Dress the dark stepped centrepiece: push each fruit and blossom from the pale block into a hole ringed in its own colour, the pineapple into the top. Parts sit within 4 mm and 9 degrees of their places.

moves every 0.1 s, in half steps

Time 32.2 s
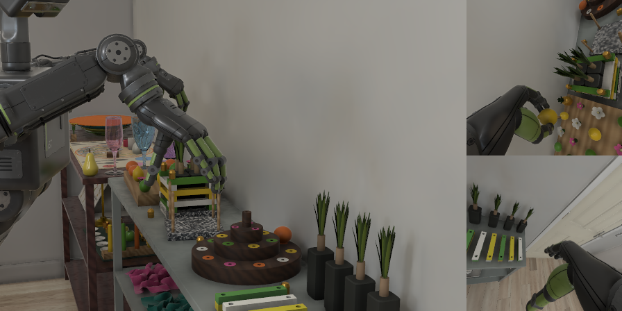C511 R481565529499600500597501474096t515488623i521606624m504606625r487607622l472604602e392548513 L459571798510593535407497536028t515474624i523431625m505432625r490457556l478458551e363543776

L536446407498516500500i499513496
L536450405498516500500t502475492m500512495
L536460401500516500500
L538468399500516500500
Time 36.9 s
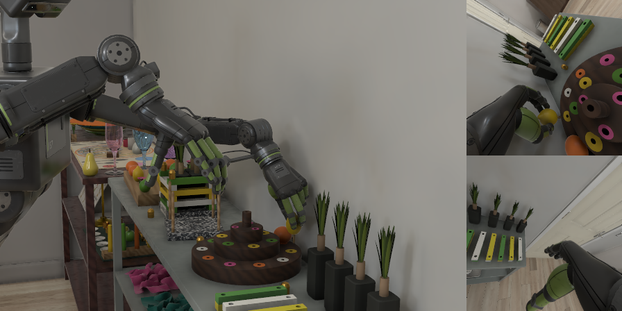C511 R481565529499600500597501474096t515488623i521606624m504606625r487607622l472604602e392548513 L539615649533593516465496594028t515474624i524432625m505432625r490457556l478458551e464572719

L492506502
L494508502
L494510502
L496510502
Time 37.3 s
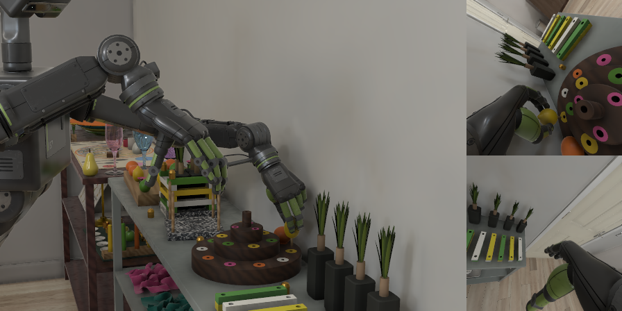C511 R481565529499600500597501474096t515488623i521606624m504606625r487607622l472604602e392548513 L538617649533593516466496594028t514474624i524432625m507431625r490457556l478458551e464574719

L496508504
L498508502
L498510502
L498510502
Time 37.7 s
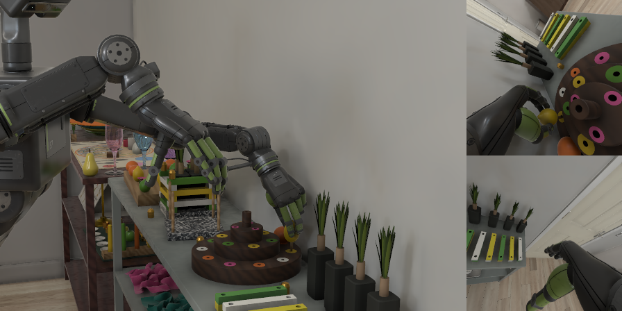C511 R481565529499600500597501474096t515488623i521606624m504606625r487607622l472604602e392548513 L538619649533593516465496594028t514474624i524432625m507431625r490457556l478458551e463575719

L498508502
L498508502t504474491
L498510502
L498512504
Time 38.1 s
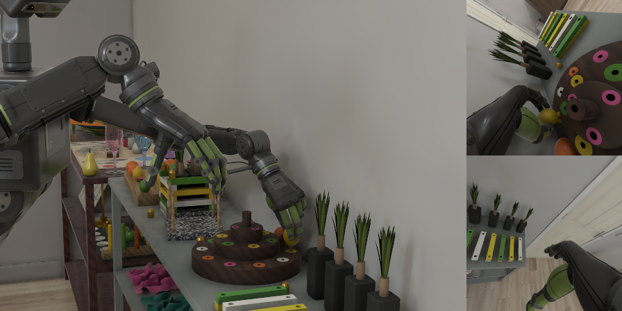C511 R481565529499600500597501474096t515488623i521606624m504606625r487607622l472604602e392548513 L538621649533593516465497594028t515474624i524432625m507431625r490457556l478458551e463576719

L498512504
L500512504
L500512502
L498510502
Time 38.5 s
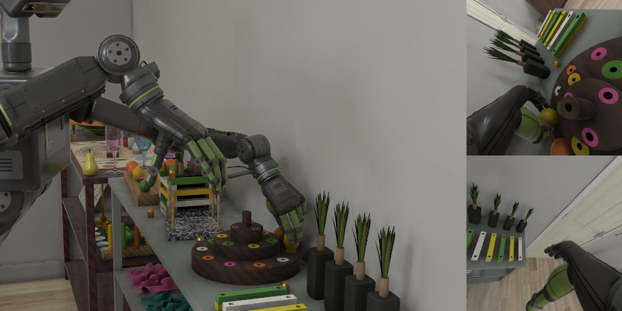C511 R481565529499600500597501474096t515488623i521606624m504606625r487607622l472604602e392548513 L538624649533593516465496594028t515474624i524432625m507431625r490457556l478458551e463577718

L498510502
L498512502e500498498
L498510502
L498510504t504472490i497514496m499512496
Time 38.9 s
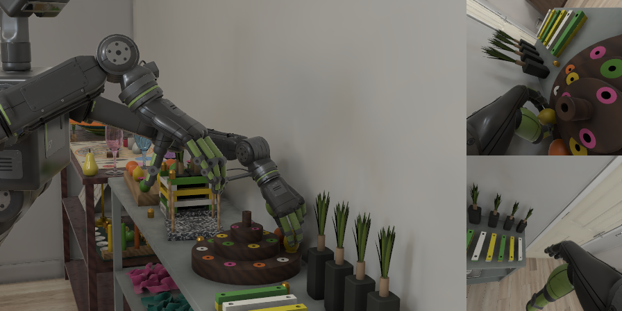C511 R481565529499600500597501474096t515488623i521606624m504606625r487607622l472604602e392548513 L538625649533593515465497594028t515474624i524432625m507431625r490457556l478458551e463577718

L498498502
hold
hold
hold
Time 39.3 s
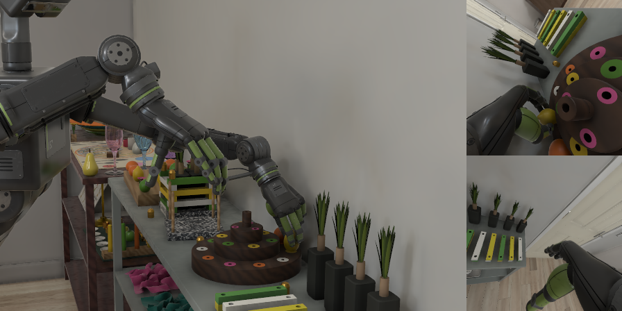C511 R481566529499600500597501474096t515488623i521606624m504606625r487607622l472604602e392548513 L538625649533593516465496594028t515474624i523431625m506431625r490457556l478458551e463577718

hold
hold
Lt502484496i499508498m500507498
L498498502t500499500i500501500m500501500
Lt500502500i500498500m500498500
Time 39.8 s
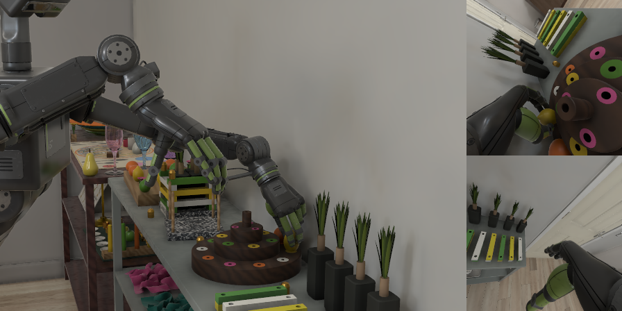C511 R481565529499600500597501474096t515488623i521606624m504606625r487607622l472604602e392548513 L538625649533593516465496594030t515476624i523431625m506431625r490457556l478458551e463577719

Lt500504500i500496500m500496500
Lt500509500i500491500m500491500r500501502l500501501
L498496502t500510500i500490500m500491500r500502504l501502503
L500486502498498500500t500506500i500496500m501495500r500503505l501502506
